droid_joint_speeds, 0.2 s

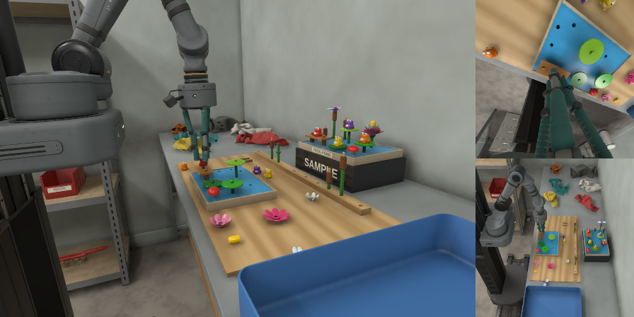R joints -79 84 23 135 -6 25 -83, 352 128 93, 0 0 -100, 94 -33 0, 20. Torso joints 764. Base. Camera 220 -595 279, 30 92 -26, 95 -32 -5

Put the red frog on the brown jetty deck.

[0.01, -0.01, 0.00, 0.03, 0.01, -0.05, -0.22, 0.89, 0.000, 0.000, 0.000, 0.00]
